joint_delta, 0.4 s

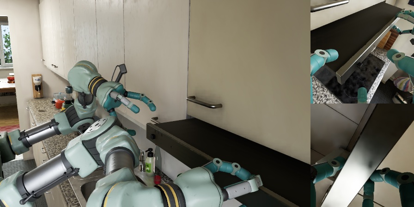R joints 122 13 82 96 86 142 28, 508 -601 1493, 99 0 -10, 10 0 99, 37, tips 0 -39 147, 8 19 141, -9 19 141. L joints 105 -4 -47 89 -141 93 -44, 476 -223 1535, 45 -78 -42, -53 -62 58, 89, tips 0 53 147, 45 -26 147, -45 -26 147. Torso joints 512. Camera 154 -924 1747, 46 86 -22, 88 -47 0

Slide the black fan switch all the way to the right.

R510503500505483505487485t500525492i498485496m503485495 L499492498476502488487501t500500500i500500500m500500500
